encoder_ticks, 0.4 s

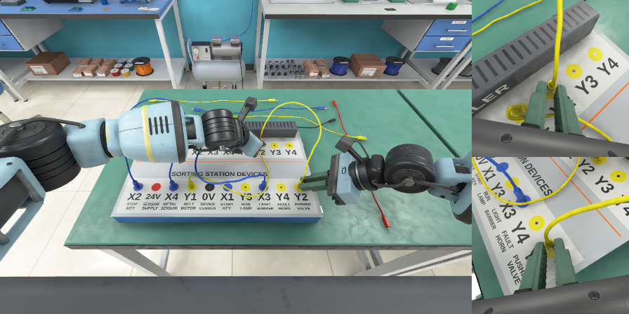R joints 95 68 -96 124 -95 33 -19, 429 -179 920, 28 64 -71, 93 -36 4, 11. L joints 98 17 -94 90 -132 46 37, 577 -66 920, 51 -49 -71, -76 -65 -9, 11. Torso joints 453. Base. Head 0 51. Camera 156 1 1362, 63 0 -77, 0 -100 0
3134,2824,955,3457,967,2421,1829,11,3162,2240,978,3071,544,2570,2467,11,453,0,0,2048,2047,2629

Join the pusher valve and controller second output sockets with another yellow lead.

3131,2803,944,3439,954,2447,1838,0,3159,2222,960,3035,582,2578,2438,0,449,0,0,2048,2048,2629
